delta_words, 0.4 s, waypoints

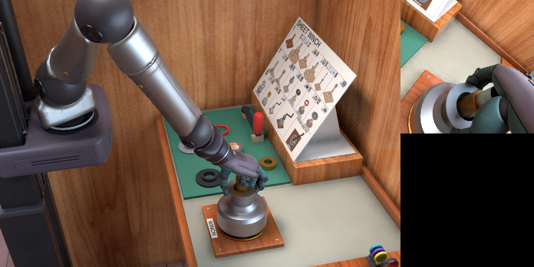R 77 818 921, 0 100 0, 98 0 19, 59, tips 15 9 124, 24 85 125, 6 81 125, -10 43 56, -22 42 51. Base. Camera 954, -2 57 82, 100 3 0

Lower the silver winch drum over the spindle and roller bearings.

R down 4 away 1 close 14t501522498i499489499m500490498r500500500l500500500 B500500500
